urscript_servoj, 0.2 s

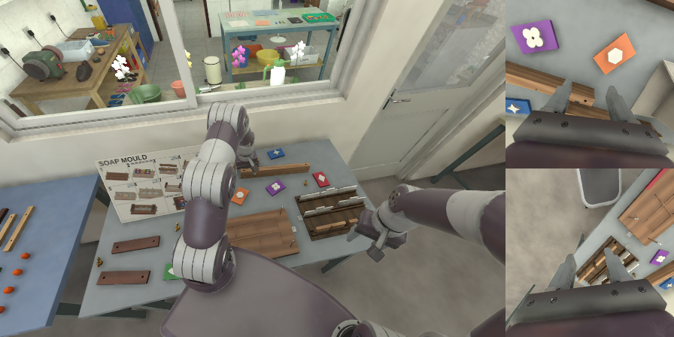R joints -8 -2 15 129 0 37 8, 314 -151 275, 0 0 -100, 0 100 0, 54. L joints 18 45 23 80 0 32 26, 484 328 96, 0 0 -100, -70 71 0, 64. Torso joints 823. Base. Camera 8 38 835, 55 29 -78, 47 -88 0
servoj([-0.1435, -0.0327, 0.2676, 2.2600, -0.0021, 0.6481, 0.1447]) # right
rq_move(109) # right
servoj([0.3163, 0.7792, 0.3979, 1.3985, 0.0050, 0.5672, 0.4583]) # left
rq_move(81) # left
set_torso([0.823])
set_base([0.000, 0.000, 0.0000])

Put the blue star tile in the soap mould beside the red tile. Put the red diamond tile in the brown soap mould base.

servoj([-0.1344, -0.0217, 0.2682, 2.2501, 0.0009, 0.6488, 0.1333]) # right
servoj([0.3108, 0.7883, 0.3936, 1.3885, 0.0009, 0.5746, 0.4673]) # left
set_base([0.016, -0.009, 0.0077])
